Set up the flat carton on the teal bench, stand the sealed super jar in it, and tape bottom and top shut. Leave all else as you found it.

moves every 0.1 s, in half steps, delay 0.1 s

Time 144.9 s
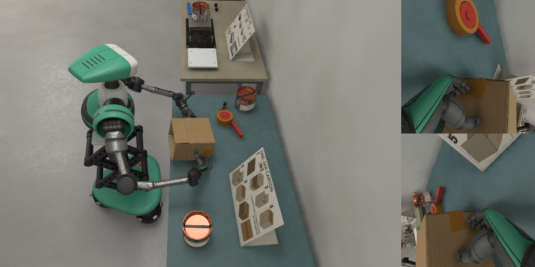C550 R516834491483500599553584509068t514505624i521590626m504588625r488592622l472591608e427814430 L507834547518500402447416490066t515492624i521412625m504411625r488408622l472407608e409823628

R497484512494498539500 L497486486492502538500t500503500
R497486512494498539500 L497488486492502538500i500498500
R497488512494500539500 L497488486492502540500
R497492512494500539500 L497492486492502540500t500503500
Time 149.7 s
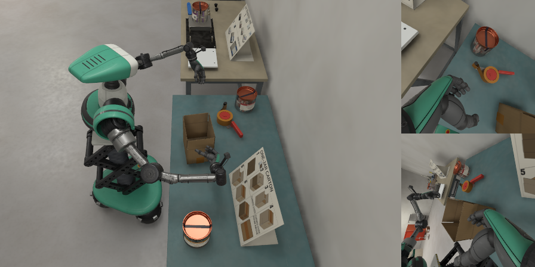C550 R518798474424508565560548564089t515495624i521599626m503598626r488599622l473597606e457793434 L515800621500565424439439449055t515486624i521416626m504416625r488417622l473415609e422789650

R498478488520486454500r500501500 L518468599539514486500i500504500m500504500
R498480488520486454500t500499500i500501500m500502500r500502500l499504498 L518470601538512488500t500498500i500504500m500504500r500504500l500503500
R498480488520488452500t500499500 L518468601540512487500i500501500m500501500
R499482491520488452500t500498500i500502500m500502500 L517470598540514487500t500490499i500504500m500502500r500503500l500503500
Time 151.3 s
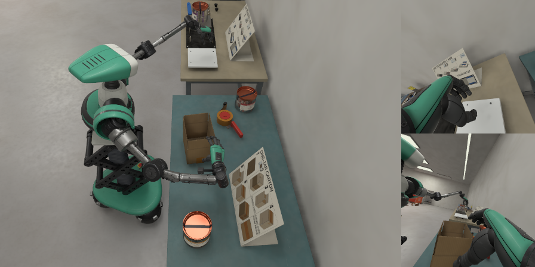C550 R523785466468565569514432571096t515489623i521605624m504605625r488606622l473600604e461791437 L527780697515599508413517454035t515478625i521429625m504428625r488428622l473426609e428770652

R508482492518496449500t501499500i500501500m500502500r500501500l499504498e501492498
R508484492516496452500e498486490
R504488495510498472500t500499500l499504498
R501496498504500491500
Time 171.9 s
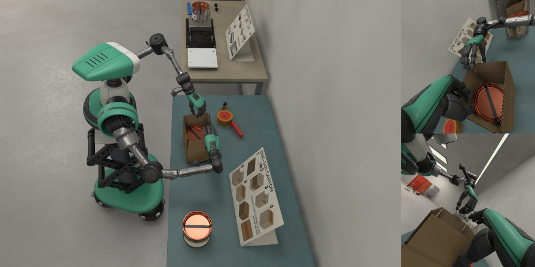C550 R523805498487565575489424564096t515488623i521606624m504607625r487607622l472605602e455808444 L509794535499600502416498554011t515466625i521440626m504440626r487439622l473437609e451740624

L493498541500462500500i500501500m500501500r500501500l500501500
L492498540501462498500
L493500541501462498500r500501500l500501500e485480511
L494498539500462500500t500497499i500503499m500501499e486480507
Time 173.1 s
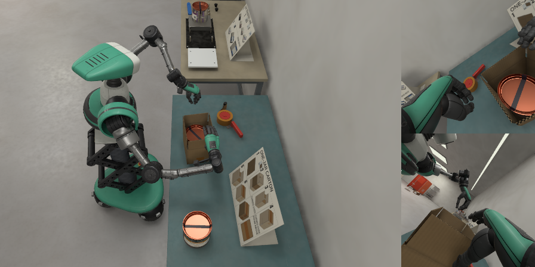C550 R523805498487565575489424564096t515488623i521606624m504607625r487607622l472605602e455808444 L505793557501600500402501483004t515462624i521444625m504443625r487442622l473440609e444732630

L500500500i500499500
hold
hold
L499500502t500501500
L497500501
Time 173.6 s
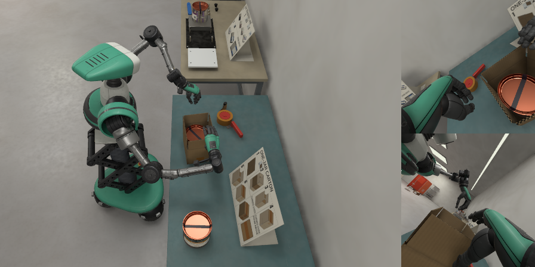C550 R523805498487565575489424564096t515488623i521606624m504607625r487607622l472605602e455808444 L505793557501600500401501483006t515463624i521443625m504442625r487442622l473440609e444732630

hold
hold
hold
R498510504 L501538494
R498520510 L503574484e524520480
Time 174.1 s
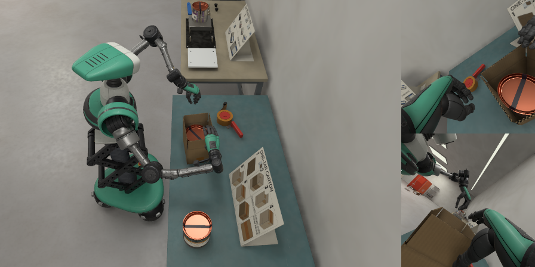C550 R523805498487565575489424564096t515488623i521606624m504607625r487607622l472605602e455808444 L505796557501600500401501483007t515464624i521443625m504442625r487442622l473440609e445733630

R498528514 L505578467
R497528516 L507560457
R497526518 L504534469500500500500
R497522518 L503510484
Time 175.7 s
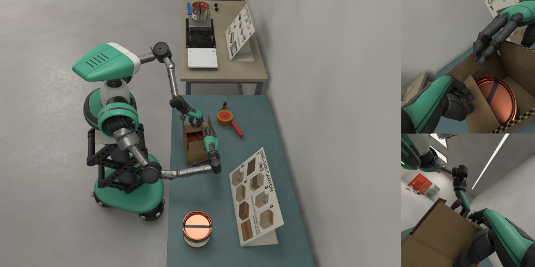C550 R522813503487565575489424564096t515487623i521606624m504607625r487607622l472605602e454811446 L509813536501600500401501483007t515464624i521442626m504442625r487442622l473440609e456740612

R498488506490500498500 L486522574i500501499
R499480508478500495500 L490562548
R499478508472500495500 L496572515
R498476510470500494500 L501554492
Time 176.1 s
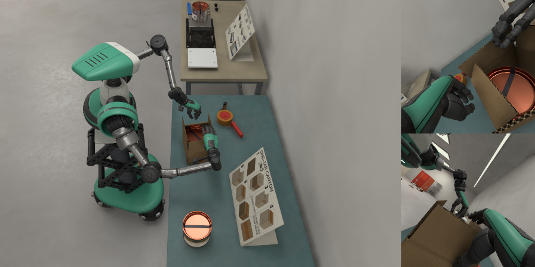C550 R522811504488572568487431571096t516489623i521606624m504607625r487607622l472605602e455808443 L506820549500600500401500483006t515464624i521443625m504442625r487442622l473440609e454744621

R498476510472502495500t500499500 L503528488
R496476509472502495500
R496476509472500495500
R496478514472500495500
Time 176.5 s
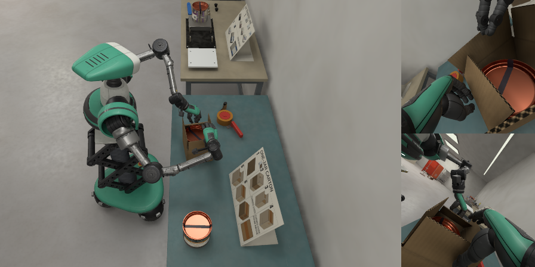C550 R522807505492586550486449585096t516488623i521606624m504607625r487607622l472605602e458802441 L507825547500600500401501483006t515464624i521443625m504442625r487442622l473440609e456746619

R495486533472500495500t500499500 L500500500
R491496551474500495500
R490510559477500497500
R489522556482500497500t500503501
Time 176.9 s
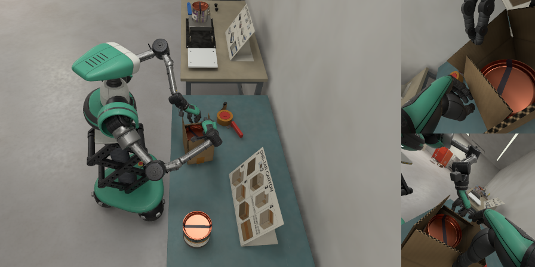C550 R521805512495595532484468593096t515484622i521606624m504607625r487607622l472605602e462799443 L507826547500600500401501483006t515464624i521443625m504442625r487442622l473440609e456746619

R490536550484500497500t500506502
R492544540482500497500t500510504
R495550526480500496500t500511504 Li500499501
R499554513480500496500t500511504
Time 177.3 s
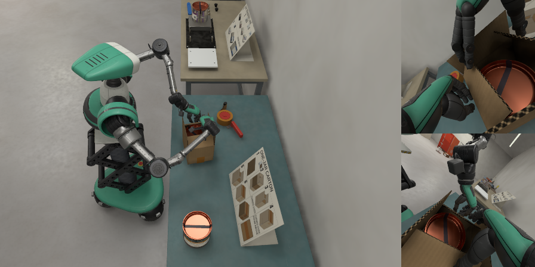C550 R519813521498599515483485597096t515485622i521606624m504607625r487607622l472605602e465800447 L507825548501600500402501483007t515464624i521442625m504442625r487442622l473440609e456746619

R499554502477500497500
R502550496477500497500m500499500
R502536496486500498500
Rt500499499m500498500 Li500501499
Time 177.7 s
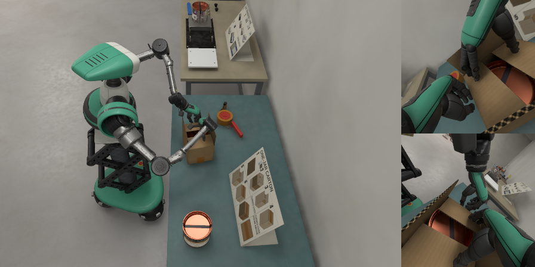C550 R519821522501600501483499599096t516494625i521606624m504608625r487607622l472605602e466800448 L507825548501600500402501483007t515464624i521442626m504442625r487442622l473440609e456746619

Rt500497499m500498501
Rt500496499
Rt499495499m500497501 Li500501500
Rt499494498
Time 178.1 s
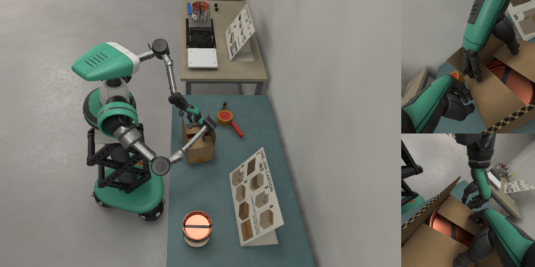C550 R519821522501600500483500599096t515492624i521606624m504607625r487607622l472605602e465800448 L507825548501600500401501483007t515464624i521442625m504442625r487442622l473440609e456746619

Rt499494498m500497501 L496496500t500501500i500499500m500499500r500499500l500499500e497490503
R502506496t500495498 L467480516e484476522
R502500496 L435462529502502496500t500503500i500497500m500497500r500497500l500497500e469464541
R501496498 L413460515501510487500t500509500i500491500m500492500r500492500l500492500e469464537
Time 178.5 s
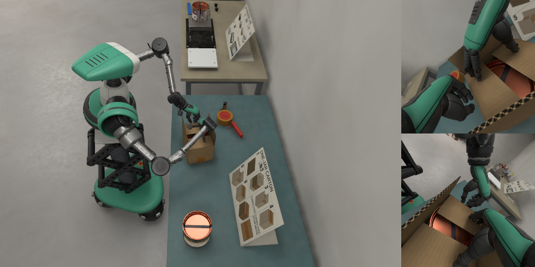C550 R519821522501600500483500599096t515488623i521606624m504607625r487607622l472605602e466800448 L502823550501600500401501483008t515465624i521442625m504441625r487441622l473439609e452741623

R501498498e503496497 L400468494502516479500t500503500i500497500m500497500r500497500l500497500e479472519
R502506496504500502500m500496501 L396474479503518473500t500507500i500494500m500494500r500494500l500494500e492476499
R502514494506500502500 L401476473503518473500t500503500i500498500m500498500r500498500l500497500e501474477
R501520492506500502500t501502501 L420480459502516479500t500508500i500492500m500492500r500492500l500492500
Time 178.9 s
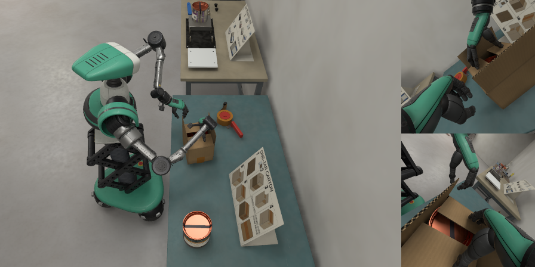C550 R519820522501600502483498599096t515485622i521606624m504607625r487607622l472605602e466800448 L481816548518598500402518494021t515471624i521435625m504435625r487434622l473433609e450736623

R503522493506500502500 L446482444503512484500t500512500i500488500m500488500r500490500l500488500
R503526493506500502500t501502501m500497502 L479488422t500516500i500484500m500485500r501489500l500486500
R503526493506500502500 L506492405501502498500t500517500i500484500m500484500r501487500l500484500e530508409
L519492395r500487500
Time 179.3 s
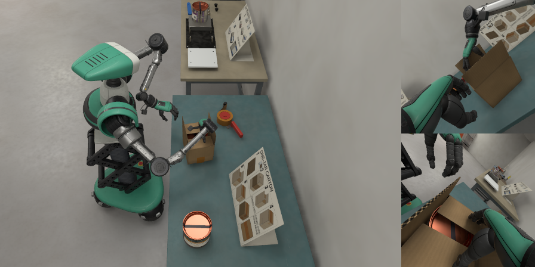C550 R519822522500600506483494598096t515486622i521606624m504606626r487607622l472605602e464801447 L473812532528596500404528501055t515488624i521418625m504418625r488421622l473415609e456736607

Rt501503501 L525492400e526540424
Rm499497500e494506498 L542496442498502499500e523560477
L560502487498502495500e513548516
Rt501504501 L567512511498500488500
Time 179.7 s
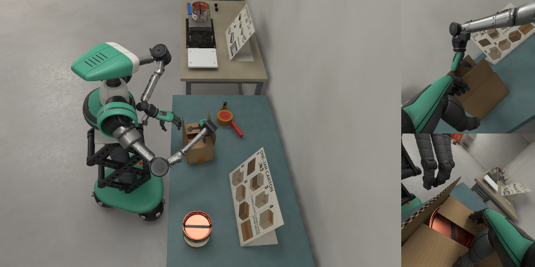C550 R519822521501600506483495598096t515486622i521606624m504607626r487607622l472605602e464800447 L479811519528596500404528502066t515494624i521413625m504413625r487412622l473410609e460745599

R502522494 L564524514499500482500
L558540512499500482500m500497501
Rt502505502m500497500 L551552509499500487500e508538501
Rt503505502 L541558507m500497501r500496500e509552504
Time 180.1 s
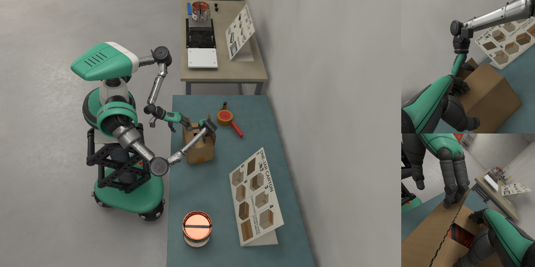C550 R519822521501600505483495598096t514486622i521606624m503607625r487607622l472605602e464800447 L491816521540592500408540502066t515494624i521413625m504414625r488414622l473410609e461749600

R504516495t503506502m501496500 L529558504e508548508
R502480494500500504500 L518540503m500496501r500499500e503526503
R502440496498500504500 Lr500501500
R502410501497500501500m500499501
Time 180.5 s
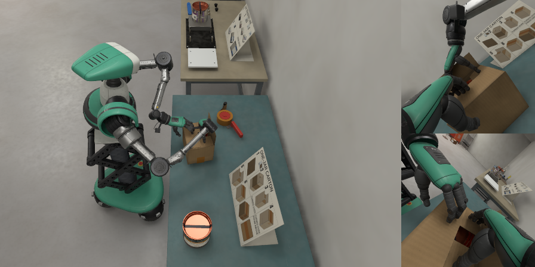C550 R519818521499600504483496598096t516490624i521606624m504604625r487607622l472605602e466798448 L496824522542591500409542502068t515494624i521413625m504411625r488411622l473410609e462755600

R501402503496500498500t499498499m500502500 Lm500499501
R510414507496500494500t499497499m500503500 Lm500500501
R525432508498500490500t499497499
R546462509502500481500t499498500 Lm500501501
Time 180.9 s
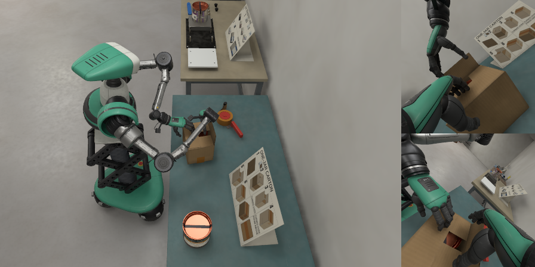C550 R522798522504600501483500598096t516489623i521606624m504606625r487607622l472605602e473791452 L496824522542591499409542502068t515494624i521412625m504410625r488412622l473410609e462755600

R565488510504500471500 Lm500502501
R575500513505500467500
R575502513506500466500 Lm500503501
R571508513506500466500
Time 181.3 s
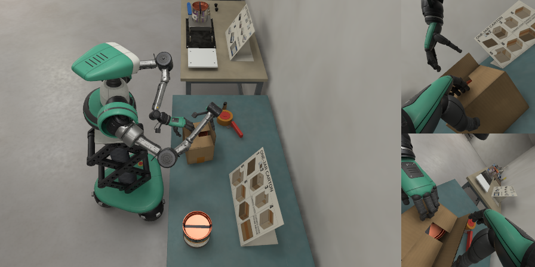C550 R535796524522597504483500598096t515488623i521606624m504606625r487607622l472605602e475789455 L496824522542591499409542502068t515494624i521412625m504410625r488412622l473410609e462755600

R561516509505500467500
R533544505505500478500 Lm500503501
R498566499 Lm500504501
R468556493
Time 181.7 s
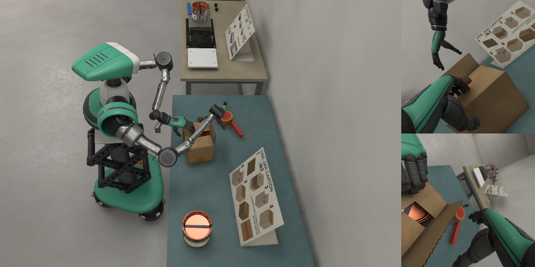C550 R544804526540591507483500598096t515488623i521606624m504606625r487607622l472605602e473794454 L496824522542591499409542502068t515494624i521413625m504411626r488412622l473410609e462755600

R450530490500500500500
R439508489499500506500
R437500489496500514500 Lm500504500
R443506491494500524500
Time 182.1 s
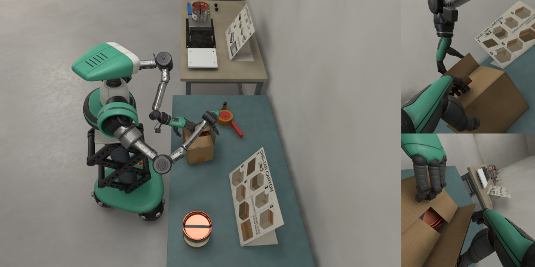C550 R534808524538592507483500599096t515488623i520606624m504606625r487607622l472605602e467797447 L496824522542591499409542502068t515494624i521413625m504411626r488412622l473410609e462755600

R447518491496498531500
R455532494496498535500i502500500 Lm500504501
R463544495493498536500 Lm500503501
R474552495494498534500t503500500
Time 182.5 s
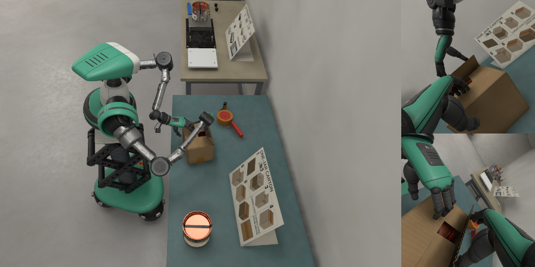C550 R523812522517598503483500599096t513488623i518606624m504606625r487607622l472605602e466798447 L496824522542591499409542502067t515494624i521413625m504414625r488412622l473410609e462755600

R482552497494498530500t503500500i504500500
R489536500495498517500i505500500 Lm500502501
Rt503500500i504499500
Rt500499500i500500501
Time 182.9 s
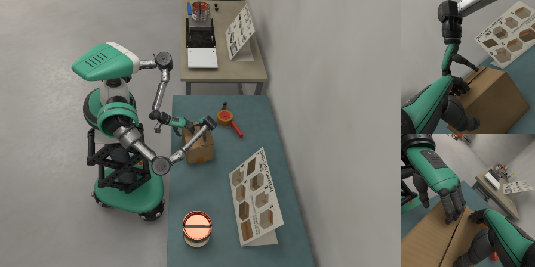C550 R519820521501600501483499599096t516488623i522606624m502606625r487607622l472605602e466799448 L496824522542591500409542502067t515494624i521413625m504413625r488412622l473410609e462755600

Rt499500500m503500500 Lm500502501
hold
Ri499500500 Lm500501501
Rm502500501
hold
Rm502499501
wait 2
Rm502499501
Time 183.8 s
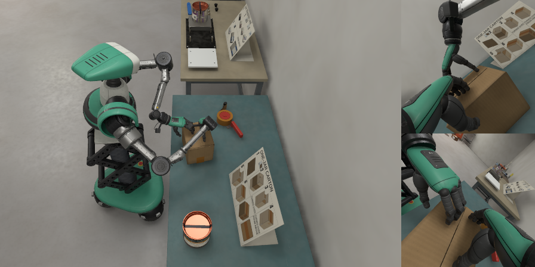C550 R519820522501600501483499599096t515488623i521606624m504607625r487607622l472605602e466799448 L496824522542591499409542502067t515494624i521413625m504413625r488412622l473410609e462755600

hold
Rm502499501
hold
Lm499500500
hold
hold
hold
Lm500501501
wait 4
Rm502498500
Lm500501502
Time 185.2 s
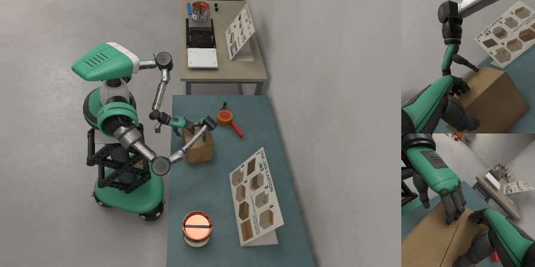C550 R519820522501600501483499599096t515488623i521606624m505607625r487607622l472605602e466799448 L496824522542591499409542502067t515494624i521413625m504413625r488412622l473410609e462755600

hold
hold
R503506499m501498501 Lm500500501
hold
Rm500498501
hold
R503506499497500501500
hold
hold
Rm500498501
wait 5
Lm500501500
Rm500497500 Lm500501500
Lm500501500
hold
Rm499497501 Lm500500501
hold
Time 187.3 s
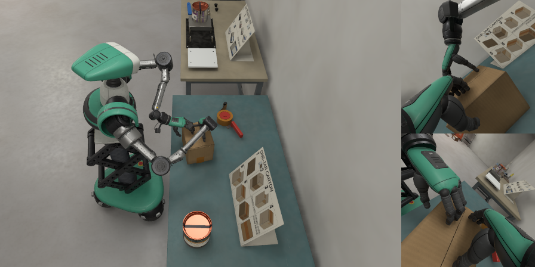C550 R519820521500600501483499598096t515488623i521606624m504607625r487607622l472605602e466799448 L496824522542591499409542502067t515494624i521413625m504412625r488412622l473410609e462755600

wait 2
R508470501 L492466508
R514432502e526468511 L482428516e489460530
R514412504 L479414528m500502500e484448543
R508416506499504502500m500501500 L480422542m500501500e479452554
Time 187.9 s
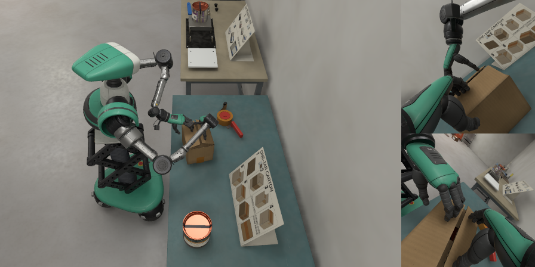C550 R521811522500600500483500599096t515488623i521606624m503604626r487607622l472605602e470794450 L493814524541591499409541502067t515494624i521413625m504412626r488412622l473410609e460748605

R504438517504520506500m501502499 L484442563
R501460529508538512500 L491462583
R499470532513546516500 L500476591e457484597
R498470530514548517500m500501500e495502496 L512482590t500502500i500497500m500497499r500498500l500498500e450486592
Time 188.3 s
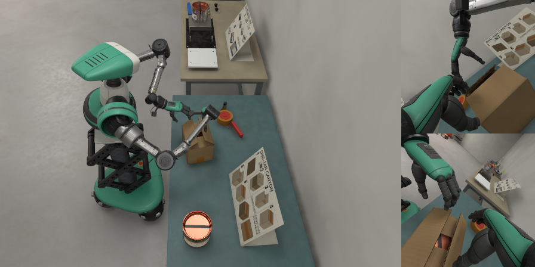C550 R521799526494600504502496600096t515488623i521606624m504606625r487607622l472605602e472792452 L491803538541591499409541502067t515494624i521413625m504413626r488412622l473410609e453743624

R499468528516546518500e494508493 L528490577501500503500t500504500i500496500m500495499r500496500l499497499e448494580
R500468526518546519500 L547498568499502506500t500502500i500498500m500498500r500498500l500499500e452502566
R501466524520544519500 L570504556501502509500t500506500i500494500m500494500r500494500l499495498e464506548
R501462522522542520500 L584508549501502509500t500502500i500498500m500498500r500498500l500497499e478512532
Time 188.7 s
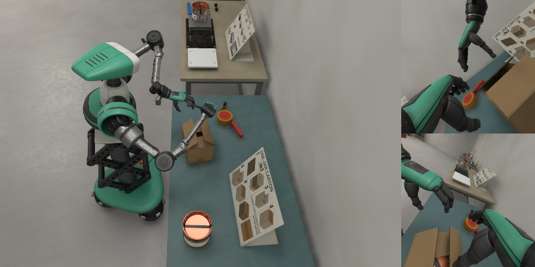C550 R521792532485597520537487592096t515488623i521606624m504607625r487607622l472605602e471794450 L498801555538593499408538503073t514497624i521409625m504409625r488409622l473408608e443743638

R503464519524542521500 L590512545501502507500t501507500i500493500m500493500r500493500l500494497e488510519
R503458514525542522500 L592512544501504507500t501502500i500498500m500498500r500498500l500498499e496510509
R502460510527540523500 L592514544501504509500t500507500i500493500m500493500r500493500l500494497e504510502
R505456509528538521500 L595512543499502508500t500502500i500498500m500497500r500497500l499496498e509508493
